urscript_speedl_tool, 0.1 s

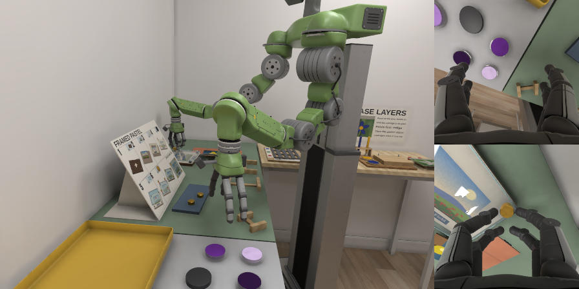R -223 428 1547, 6 100 5, -71 0 71, 29, tips 19 -22 147, 18 23 147, -18 12 144, -18 -13 144. L 38 338 657, 0 100 0, -32 0 95, 126, tips 18 74 147, 18 -74 147, -18 -74 147, -18 74 147. Base. Camera 478, 1 26 97, 100 -4 0

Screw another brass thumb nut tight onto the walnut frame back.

speedl(in_tool([0.000, 0.000, 0.000, 0.00, 0.00, -0.08]), a=5) # right
rq_move(194) # right
set_thumb([0.000, 0.000, 0.000]) # right
set_index([0.000, -0.019, 0.000]) # right
set_middle([0.000, 0.017, 0.004]) # right
set_ring([0.000, -0.010, 0.004]) # right
speedl(in_tool([0.000, 0.000, 0.000, 0.00, 0.00, 0.00]), a=5) # left
rq_move(0) # left
set_thumb([0.000, 0.000, 0.000]) # left
set_index([0.000, 0.000, 0.000]) # left
set_middle([0.000, 0.000, 0.000]) # left
set_ring([0.000, 0.000, 0.000]) # left
set_base([0.000, 0.000, 0.00])
